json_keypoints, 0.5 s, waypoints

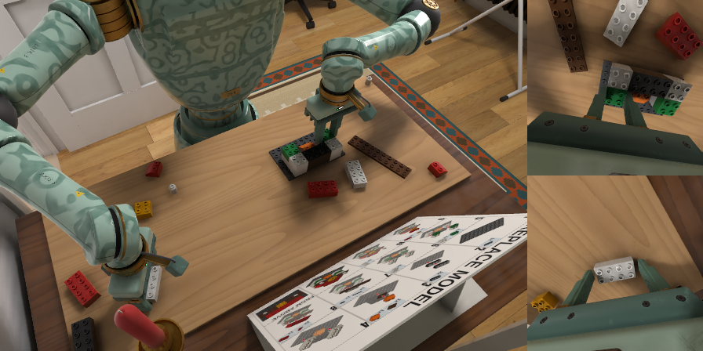R 575 -373 813, 0 0 -100, 88 -48 0, 78. L 452 111 839, 0 0 -100, -1 -100 0, 30. Base. Camera 864 -292 1470, -50 28 -82, 49 87 0
{"right": {"points": [574.8, -372.6, 932.6, 531.6, -349.1, 812.6, 617.8, -396.5, 812.6]}, "left": {"points": [452.1, 110.6, 959.2, 452.2, 85.6, 839.2, 452.5, 135.9, 839.2]}, "base": [0.0, 0.0, 0.000]}

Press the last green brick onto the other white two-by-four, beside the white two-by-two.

{"right": {"points": [574.0, -372.6, 933.3, 548.3, -358.8, 813.4, 599.4, -386.9, 813.3]}, "left": {"points": [452.6, 110.9, 958.7, 452.6, 78.5, 838.6, 452.9, 143.9, 838.7]}, "base": [-0.1, 0.2, 0.000]}
